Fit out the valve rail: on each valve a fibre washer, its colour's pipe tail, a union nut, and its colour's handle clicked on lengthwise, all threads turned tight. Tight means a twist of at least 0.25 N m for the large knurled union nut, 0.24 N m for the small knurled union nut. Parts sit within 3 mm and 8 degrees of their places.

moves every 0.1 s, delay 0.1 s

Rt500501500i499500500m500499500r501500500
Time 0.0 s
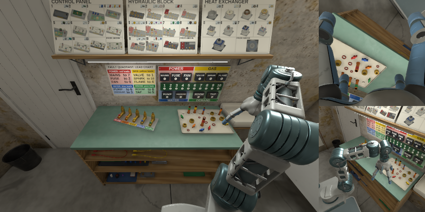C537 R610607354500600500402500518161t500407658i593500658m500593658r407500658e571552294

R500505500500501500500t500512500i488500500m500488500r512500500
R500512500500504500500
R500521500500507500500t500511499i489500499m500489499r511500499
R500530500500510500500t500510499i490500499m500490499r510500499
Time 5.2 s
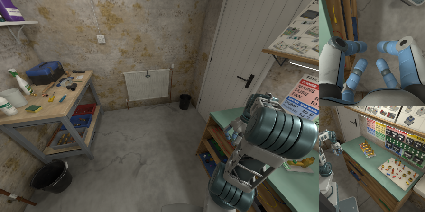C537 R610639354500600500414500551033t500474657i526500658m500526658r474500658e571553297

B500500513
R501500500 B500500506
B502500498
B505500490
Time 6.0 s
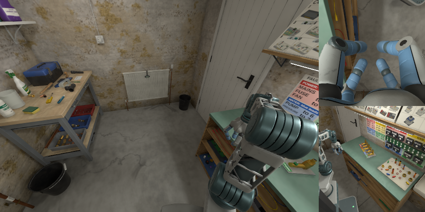C537 R610639354500600500414500551033t500474657i526500658m500526658r474500658e569553297

B524499450
R501500499 B527499445
R501500500 B530498438
B532498432
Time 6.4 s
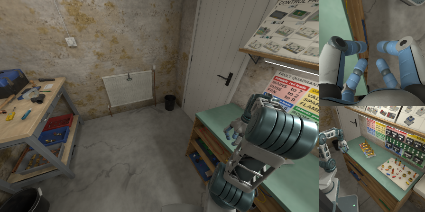C537 R610639354500600500414500551033t500474657i526500658m500526658r474500658e569553296

B535498429
B537497426
B538497421
B539497420
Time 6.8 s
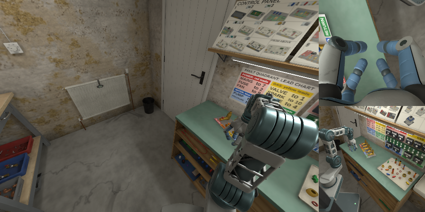C537 R610639354500600500414500551033t500474657i526500658m500526658r474500658e571553297

B540497420
R500500500 B540497418
B540497418
B539497420
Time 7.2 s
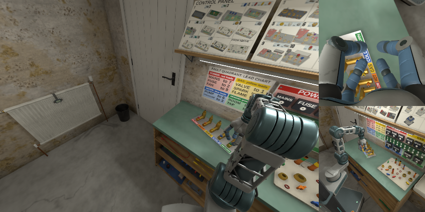C537 R610639354500600500414500551033t500474657i526500658m500526658r474500658e568553296

B538497423
B536497426
B534497430
B532497434
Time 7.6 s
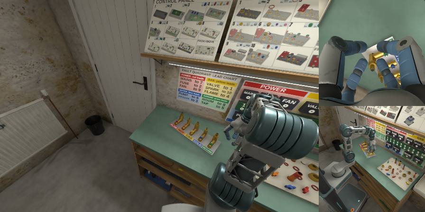C537 R610639354500600500414500551033t500474657i526500658m500526658r474500658e569553296

B530498440
B527498447
B524498453
B520498459
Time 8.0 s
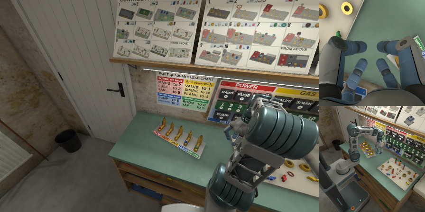C537 R610639354500600500414500551033t500474657i526500658m500526658r474500658e569553296

B516499468
R499499500 B512499476
B508499482
R499500500 B505499489
